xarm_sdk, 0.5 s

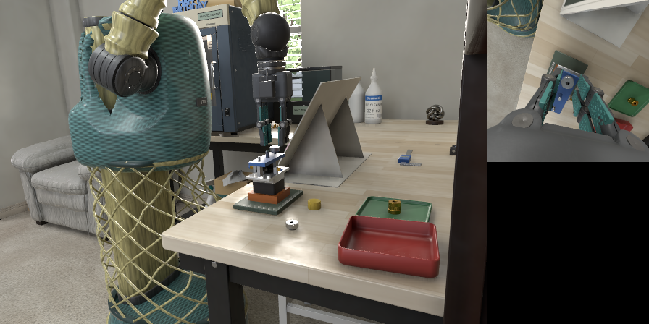R 561 -238 909, 0 0 -100, 100 9 0, 30. Camera 902 -1020 1054, -47 85 -23, 88 47 -6
arm.set_servo_cartesian([560.7, -237.8, 909.4, -180.0, 0.1, 95.1])
arm.set_gripper_position(227)

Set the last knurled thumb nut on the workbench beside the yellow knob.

arm.set_servo_cartesian([560.9, -238.1, 895.5, -179.9, 0.1, 55.3])
